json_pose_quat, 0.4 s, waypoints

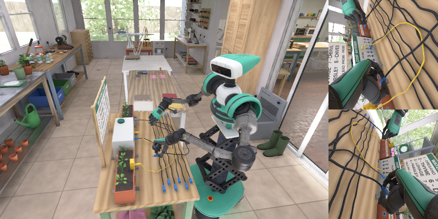R 554 -106 85, 56 -4 -83, 33 92 19, 1, tips 17 35 106, 19 57 108, 7 45 62, -10 43 56, -22 42 51. L 550 228 86, 50 33 -80, -33 93 17, 3, tips 17 -33 107, 19 -57 108, 7 -45 63, -10 -43 56, -22 -42 51. Base. Camera 640 1030 864, -14 -86 -49, -99 14 3
{"right": {"position": [0.554, -0.106, 0.085], "rotation": [0.293, 0.190, 0.936, 0.040], "gripper": 0.001, "thumb": [0.017, 0.035, 0.106], "index": [0.019, 0.057, 0.108], "middle": [0.007, 0.045, 0.062], "ring": [-0.010, 0.043, 0.056], "little": [-0.022, 0.042, 0.051]}, "left": {"position": [0.550, 0.228, 0.086], "rotation": [0.287, -0.134, 0.939, 0.133], "gripper": 0.003, "thumb": [0.017, -0.033, 0.107], "index": [0.019, -0.057, 0.108], "middle": [0.007, -0.045, 0.063], "ring": [-0.010, -0.043, 0.056], "little": [-0.022, -0.042, 0.051]}, "base": [0.000, 0.000, 0.000]}

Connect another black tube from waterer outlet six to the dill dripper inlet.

{"right": {"position": [0.629, -0.036, 0.070], "rotation": [0.308, 0.060, 0.928, 0.202], "gripper": 0.000, "thumb": [0.019, 0.048, 0.099], "index": [0.021, 0.044, 0.099], "middle": [0.007, 0.045, 0.063], "little": [-0.021, 0.041, 0.052]}, "left": {"position": [0.626, 0.197, 0.069], "rotation": [0.318, -0.007, 0.948, 0.002], "gripper": 0.000, "thumb": [0.019, -0.049, 0.098], "index": [0.021, -0.043, 0.100], "ring": [-0.010, -0.042, 0.056]}}
